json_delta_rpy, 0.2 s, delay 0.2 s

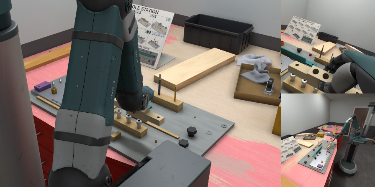R 307 -465 154, 44 -21 -87, -1 -97 24, 22, tips 15 28 124, 24 65 125, 6 65 125. Base. Camera -321 295 779, 54 -67 -50, -77 -64 1

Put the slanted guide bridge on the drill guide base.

{"arm": {"position": {"x": 0.1, "y": -0.3, "z": -0.3}, "rotation": {"roll": 0.0, "pitch": 0.2, "yaw": -0.2}, "grip": 0.08, "thumb": {"thumb_x": 1.7, "thumb_y": 0.4, "thumb_z": -0.1}}, "base": {"forward": 5.0, "left": 0.0, "turn_left": 0.0}}
